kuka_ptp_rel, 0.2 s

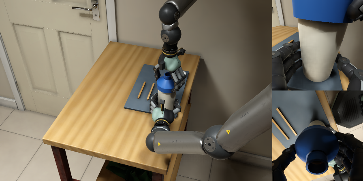R joints 81 31 -103 100 -73 -10 -1, 486 -137 150, -1 2 -100, -93 37 1, 84, tips 0 -52 144, 23 43 146, 0 49 146, -23 43 146. L joints 26 6 -44 41 -52 33 80, 487 -126 55, 14 -99 -9, -99 -14 1, 68, tips 0 45 145, 23 -41 147, 0 -40 146, -23 -39 146. Torso joints 903. Base. Camera 280 896 1019, 24 -72 -66, -95 -31 -1

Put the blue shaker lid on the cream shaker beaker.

R: PTP_REL {A1 -0.20, A2 0.24, A3 0.14, A4 0.33, A5 0.29, A6 -0.54, A7 23.10}
R: GRIP(69.0)
L: PTP_REL {A1 0.02, A2 -0.03, A3 0.01, A4 -0.06, A5 -0.02, A6 -0.01, A7 -0.03}
L: GRIP(53.1)
